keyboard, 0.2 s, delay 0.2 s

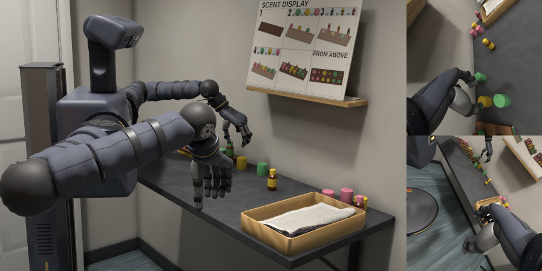R 9 369 930, 0 100 0, 32 0 95, 62, tips 15 9 125, 21 85 125, 4 85 126, -13 86 122, -27 88 109. L 131 423 1637, 12 97 21, -86 -1 52, 48, tips 15 -16 124, 24 -78 125, 6 -78 125, -10 -40 66, -21 -39 60. Base. Camera 1342, 0 24 97, 100 -1 0

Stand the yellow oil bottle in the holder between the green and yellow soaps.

L> d17 f1 s32 q4
